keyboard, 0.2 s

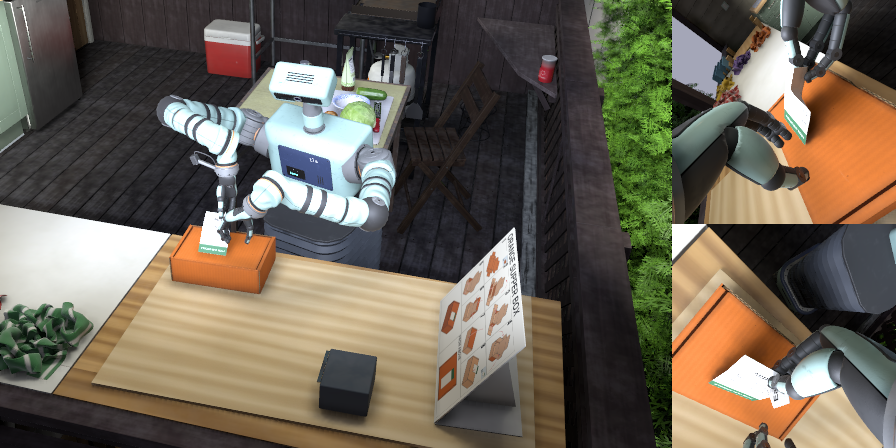R -269 1101 1640, -14 66 -74, 30 74 60, 0, tips 13 34 104, 19 41 105, 3 42 105. L -217 1113 1552, 0 100 0, 99 0 -17, 37, tips 13 -15 104, 18 -64 106, 3 -64 105. Base. Camera 1263, 2 56 83, 100 -4 0

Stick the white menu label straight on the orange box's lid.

R> a1 f5 s8 i2 e1 l1 L> d2 r1
